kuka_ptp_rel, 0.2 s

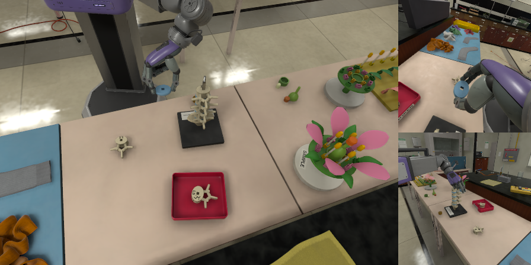R joints -50 91 154 -43 -99 134, 569 395 1041, 40 7 -91, 17 -99 0, 42, tips 15 16 122, 24 72 123, 7 73 123, -8 28 65, -17 31 57. Torso joints 705. Base. Camera 1023 482 1551, -51 4 -86, -1 100 6

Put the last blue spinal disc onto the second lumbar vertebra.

PTP_REL {A1 -2.67, A2 2.35, A3 21.9, A4 0.34, A5 -3.21, A6 0.13}
GRIP(26.7)
